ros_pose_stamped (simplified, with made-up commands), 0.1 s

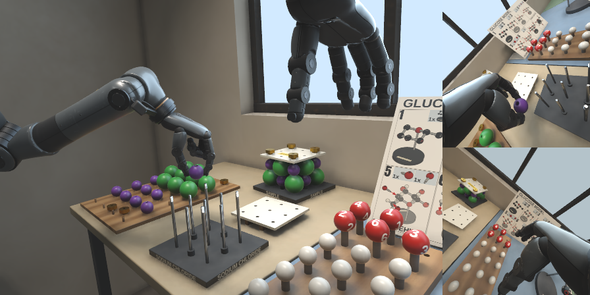R 502 -340 293, 0 0 -100, 100 0 0, 96, tips 17 -13 122, 29 106 123, 6 107 125, -18 107 121. L 527 25 141, 0 0 -100, -88 47 0, 13, tips 16 -26 123, 25 -67 125, 6 -45 64, -13 -42 57. Base. Camera 174 -570 329, 57 80 -20, 80 -59 -8
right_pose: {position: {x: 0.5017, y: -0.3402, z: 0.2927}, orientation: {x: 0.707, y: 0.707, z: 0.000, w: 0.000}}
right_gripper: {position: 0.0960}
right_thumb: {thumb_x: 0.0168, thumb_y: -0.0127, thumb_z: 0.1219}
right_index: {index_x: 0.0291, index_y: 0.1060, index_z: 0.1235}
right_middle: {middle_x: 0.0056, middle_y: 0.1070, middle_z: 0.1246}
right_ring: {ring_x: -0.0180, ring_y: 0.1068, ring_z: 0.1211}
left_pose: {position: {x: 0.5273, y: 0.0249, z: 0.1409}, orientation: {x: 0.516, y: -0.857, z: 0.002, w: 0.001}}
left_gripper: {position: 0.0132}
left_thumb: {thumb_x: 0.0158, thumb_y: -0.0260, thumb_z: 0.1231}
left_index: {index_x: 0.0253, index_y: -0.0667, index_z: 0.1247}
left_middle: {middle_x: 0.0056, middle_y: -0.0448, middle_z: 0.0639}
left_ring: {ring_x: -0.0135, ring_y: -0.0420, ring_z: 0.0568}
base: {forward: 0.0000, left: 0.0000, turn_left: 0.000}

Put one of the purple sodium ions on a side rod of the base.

right_pose: {position: {x: 0.5019, y: -0.3405, z: 0.2925}, orientation: {x: 0.707, y: 0.707, z: 0.000, w: 0.000}}
left_pose: {position: {x: 0.5271, y: -0.0266, z: 0.1614}, orientation: {x: 0.502, y: -0.865, z: 0.003, w: 0.000}}
left_gripper: {position: 0.0000}
left_thumb: {thumb_x: 0.0193, thumb_y: -0.0410, thumb_z: 0.1192}
left_index: {index_x: 0.0243, index_y: -0.0509, index_z: 0.1198}
left_middle: {middle_x: 0.0056, middle_y: -0.0444, middle_z: 0.0639}
left_ring: {ring_x: -0.0132, ring_y: -0.0412, ring_z: 0.0572}
base: {forward: 0.0001, left: 0.0000, turn_left: 0.000}
